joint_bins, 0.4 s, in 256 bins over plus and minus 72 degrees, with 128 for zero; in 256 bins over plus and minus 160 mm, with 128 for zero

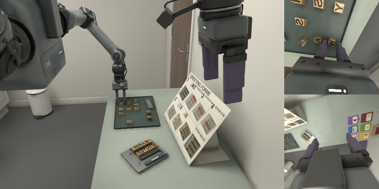R joints -26 141 33 97 -70 37 134, 512 -358 532, 15 -1 -99, -1 -100 1, 94. L joints 75 85 -124 101 -41 -10 -167, 267 525 49, 0 0 -100, -100 -2 0, 34. Torso joints 699. Base. Camera 348 -714 697, 4 89 -45, 100 -6 -2

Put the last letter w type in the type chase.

128 128 128 128 128 128 128 255 127 127 128 127 130 128 128 92 128 128 128 128
